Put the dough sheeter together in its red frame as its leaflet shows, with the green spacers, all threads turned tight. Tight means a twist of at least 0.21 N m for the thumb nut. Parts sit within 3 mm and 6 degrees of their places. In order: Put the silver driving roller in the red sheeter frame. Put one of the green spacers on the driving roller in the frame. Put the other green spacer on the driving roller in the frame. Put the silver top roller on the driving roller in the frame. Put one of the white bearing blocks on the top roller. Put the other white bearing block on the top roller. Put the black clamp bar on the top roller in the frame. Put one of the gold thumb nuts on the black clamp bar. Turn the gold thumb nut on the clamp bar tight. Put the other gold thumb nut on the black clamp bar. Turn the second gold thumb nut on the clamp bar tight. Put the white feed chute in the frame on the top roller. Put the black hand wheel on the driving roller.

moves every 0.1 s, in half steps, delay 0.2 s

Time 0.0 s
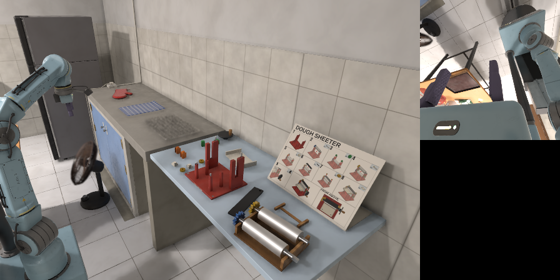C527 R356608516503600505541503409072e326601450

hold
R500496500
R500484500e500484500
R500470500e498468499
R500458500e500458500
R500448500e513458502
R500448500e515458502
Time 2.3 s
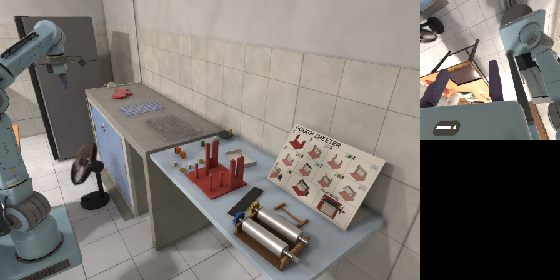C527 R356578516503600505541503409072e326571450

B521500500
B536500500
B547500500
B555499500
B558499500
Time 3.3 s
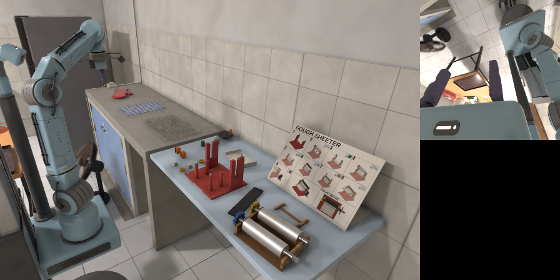C527 R390578539503600505541504409072e358571472

hold
hold
hold
hold
hold
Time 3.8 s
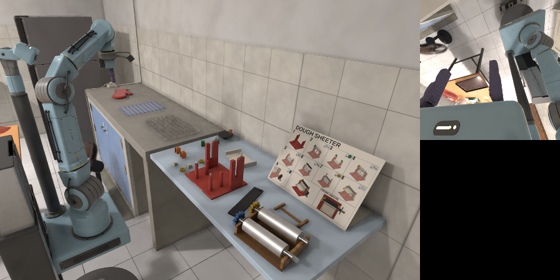C527 R396578543503600505541503409072e366571478

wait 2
R500492500e500492500
R500478500e500478500
R500462500e502464499
R500450500e509456502
R500446500e515456502
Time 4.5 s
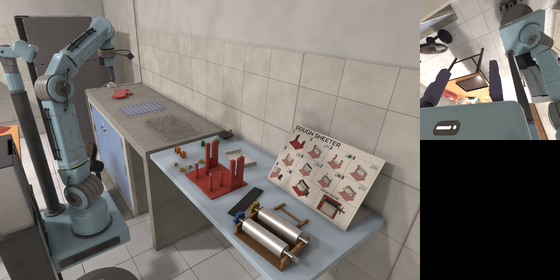C527 R396573543503600505541504409072e367566478

R500452500e511458501
R500460500e502460499
R500462500e498460501
R500462500e498460501
R500460500e500458500
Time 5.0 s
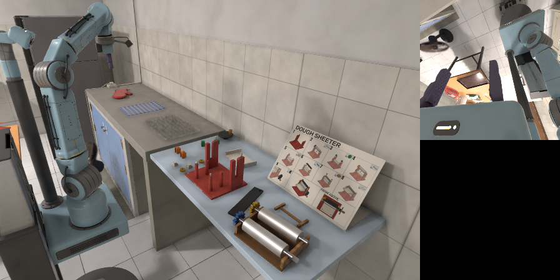C527 R396562543503600505541504409072e369557478

R500460500e498458501
R500460500e498458501
R500462500e496460499
R500470500e485460500
R501484502e485474500
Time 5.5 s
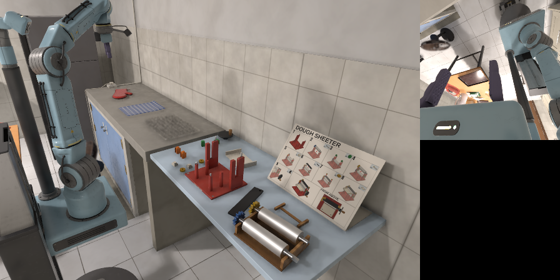C527 R396551543503600505541504409072e368546478

Re494492500
hold
hold
R499500498
hold
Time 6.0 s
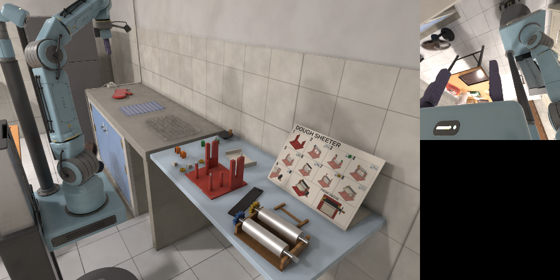C527 R396548543503600505541504409072e366540478

R502500499
R508500500
R516500497499498498500
R525500493499496496500
R534500490501496496500
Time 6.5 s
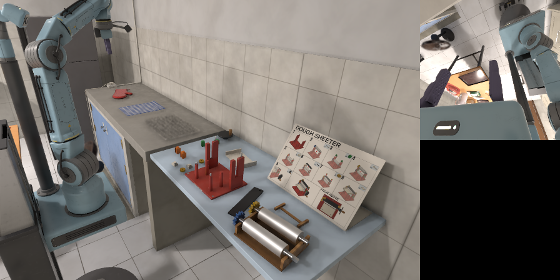C527 R398548543503600505542503409072e366540478

R546502486500496494500
R557502483500494492500
R567502480498492492500
R576504475498492492500
R587506470497490490500
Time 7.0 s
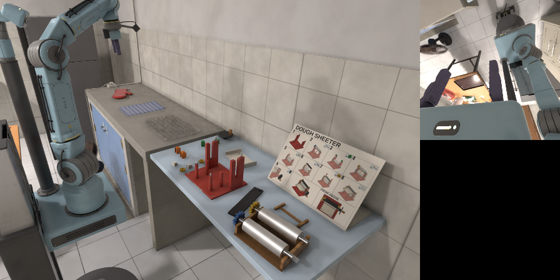C527 R409548539508600505546501411072e369540476

R592508464495490489500
R600512458492488488500
R608516451492486488500
R611518444490486488500
R618522433486484488500
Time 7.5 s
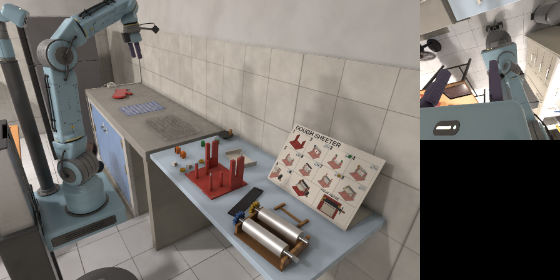C527 R434551530517599502554492416072e378539474

R622526426484484488500
R622530420482482489500
R622536411480480489500
R621542403477478492500e545506484
R621548395473476493500e550508485
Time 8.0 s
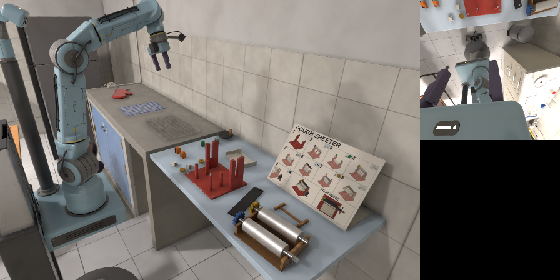C527 R466558510528596492565475428072e389540470

R619554387470474497500e553510482
R612558379468474499500e553512480
R610564371465472502500e554514480
R599570370464470505500e554516480
R591574364461468508500e552518478
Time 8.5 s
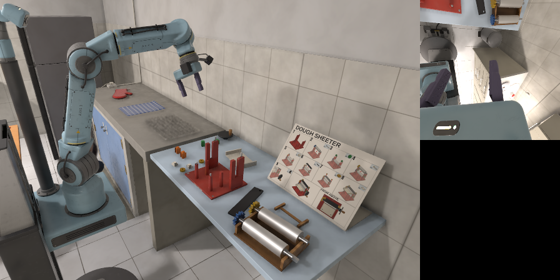C527 R498573479534590474578457454072e403542465

R581578359460466512500e554520478
R573584355457464517500e556524477
R560588357456462521500e553526476
R547590358457460525500e551528476
R538594355457458530500e553530476
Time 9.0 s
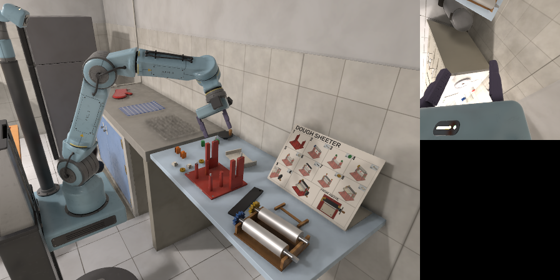C527 R520594441536581454591458498072e418548459

R527594358456458534500e552530478
R518592363457456538500e552532478
R524568386461454530500e542530479
R536534418465454517500e530524483
R542516439470452511500e525520484
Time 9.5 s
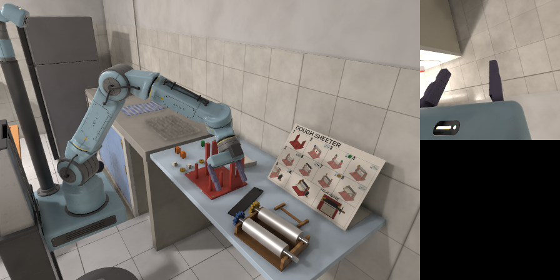C527 R528620403535570438589496546072e433556452

R545516447470452511500
R541518450468450512500
R535520458470452513500e520522484
R531524466471452515500e523522487
R529528471472452517500e521522485
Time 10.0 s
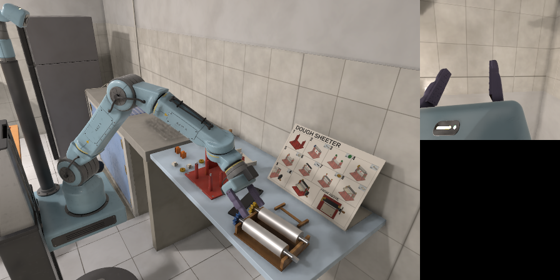C527 R538626387555558440559524577072e440562446

R523530472472450519500e520522484
R516534476472450519500e520522484
R511538482474452518500e518522484
R506542486477452520500e518524484
R503536489479452519500e515522481
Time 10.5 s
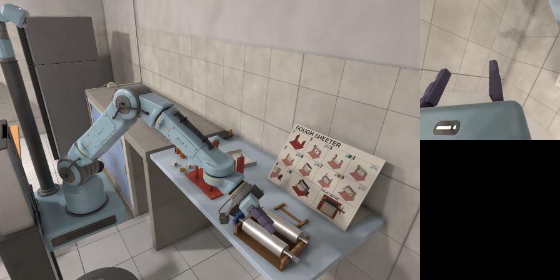C527 R544635379570555455514551585072e446568441

R501528496479450519500e508518479
R498524499480450516500e505514475
R491526498482452516500e503514476
R485526500482452518500
R479530500485454519500
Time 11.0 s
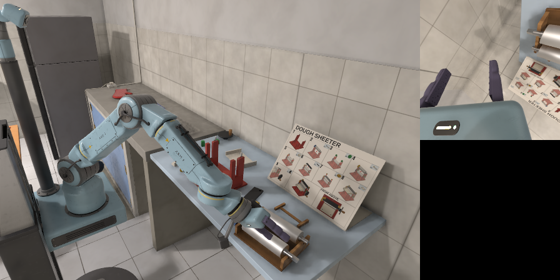C527 R544643377576561477468566568072e449574436

R473532500487456519500
R468532499489458518500
R479536515486456517500
R499542540485450513500
R513544557486448508500
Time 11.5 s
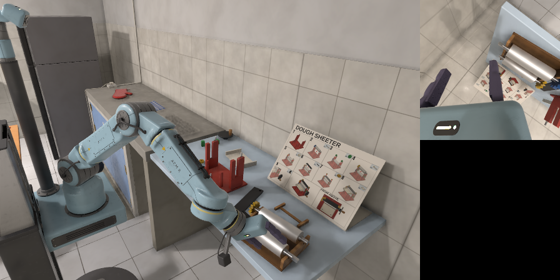C527 R537652377569572499433565537072e449577430

R511544557485448507500
R507542552487452504500e522524504
R506536548488454502500
R503534545490458501500
R500532542492460500500
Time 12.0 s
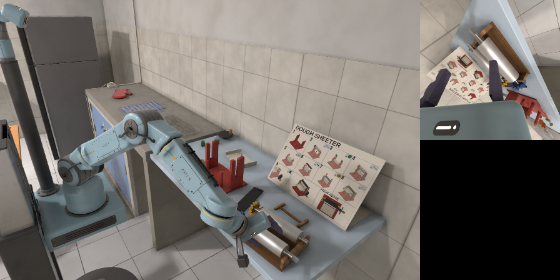C527 R540663391560578519422562493072e454583429

R501528537494464500500
R499524532494468500500
R498520528496472499500
R497518526496474499500
R498516521496478499500
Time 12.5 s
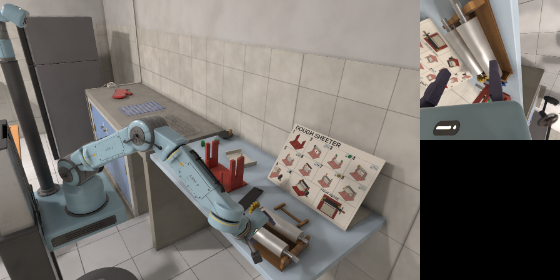C527 R540671402551579532430561462072e457588429

R497514520498482499500
R498510513499486498500
R498508509500490500500
R500504506498492501500
R499502504
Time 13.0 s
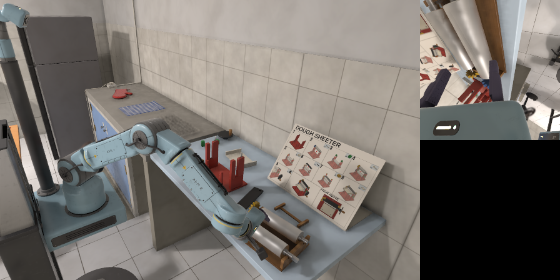C527 R539674406546580539439560449072e459591428

hold
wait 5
R499500498
hold
hold
hold
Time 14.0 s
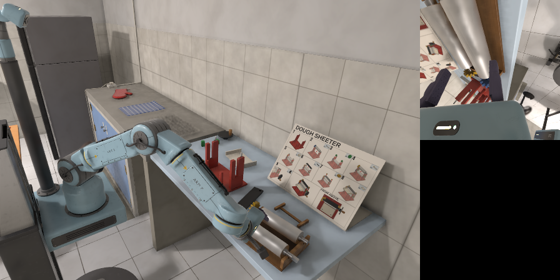C527 R539675407545580540440560447072e459591429

R507510508
R511522516
R517532522
R518536524
R518536524
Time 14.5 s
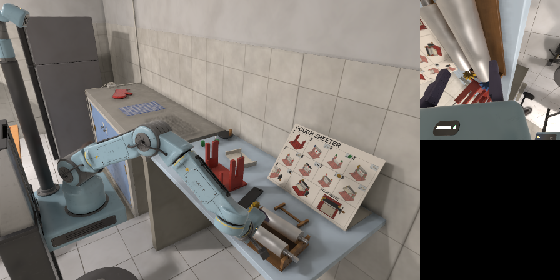C527 R541678409545580540440560447072e460593429

R516530520
R515524514
R514520512
R514522512
R512520513
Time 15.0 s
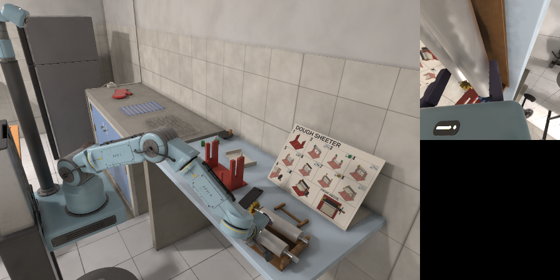C527 R545686414545580539440560447072e465599431

R509510508
hold
hold
hold
R498500501502500499460
R500502500502500499460
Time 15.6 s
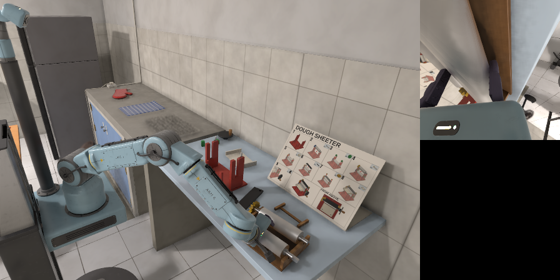C527 R548689416545580540440560447072e467602432

R499500498500500500460
R500500500500500500460
R500500500500500500460
R500500500500500500490
R500498500500500500490
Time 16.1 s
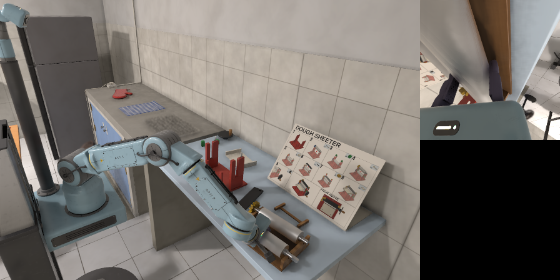C527 R547689416545580540440560448049e466602432

R500488500500500500490
R500476500
R500458500
R500450500
R499452498
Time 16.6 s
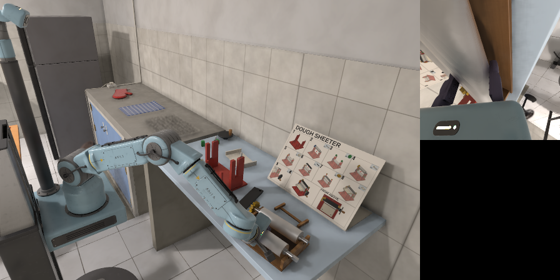C527 R548687416545580540439560448049e466601432

R499464498
R498480499
hold
hold
hold
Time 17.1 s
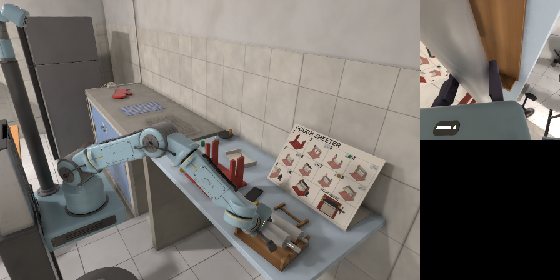C527 R547678416545580540440560447049e464596434

R496474514
R490450530
R485426546499502498500
R481418554502504499500
R478414561502504499500
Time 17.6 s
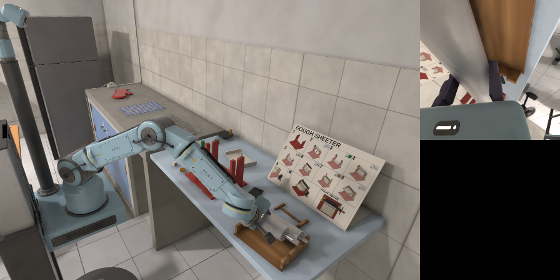C527 R546672421545580540440560447049e462591436

R478416565
R476420572500502500500
R475428576500504500500
R473442583
R470456588502504499500
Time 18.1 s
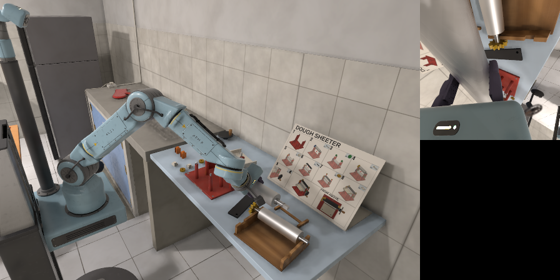C527 R540650438546580538438560450049e452573450

R468474595
R467488600499502498500
R467496600499502498500
R467496598500502500500
R465496600502502499500
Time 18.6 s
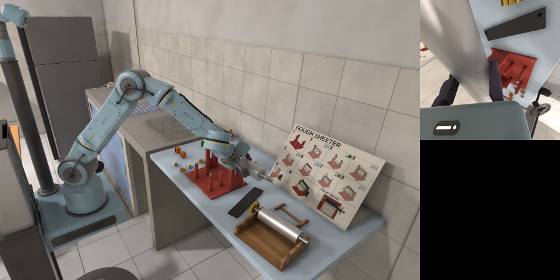C527 R533643464548580536436560451049e441561464

R468496602502502499500e467482537
R467492600500502500500e467484537
R467488600500504500500e466484541
R467480598
R466474596501502498500
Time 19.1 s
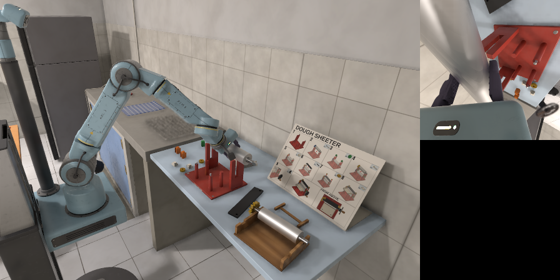C527 R524643491548581535435559453049e432556476

R468470595501502498500
R469472593502502499500
R478498567500502500500
R488524535
R495524512
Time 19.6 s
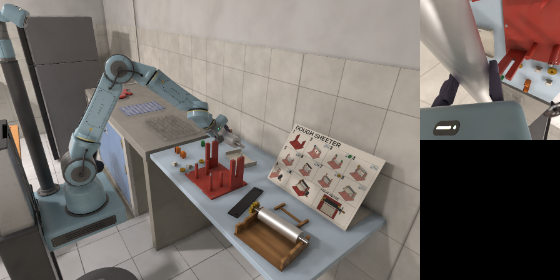C527 R516637517549580534434560455049e423552488

R499504502
R498496501
hold
R500500500
R501514504
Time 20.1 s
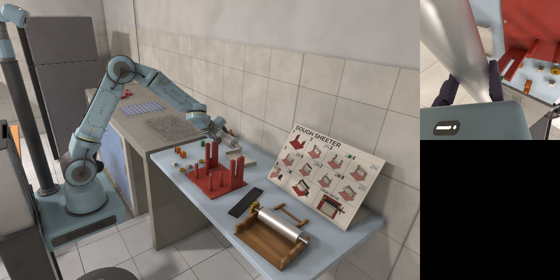C527 R515642520549581533433559455049e423553491

R503534510
R502544514
R502540512
R500524508
hold
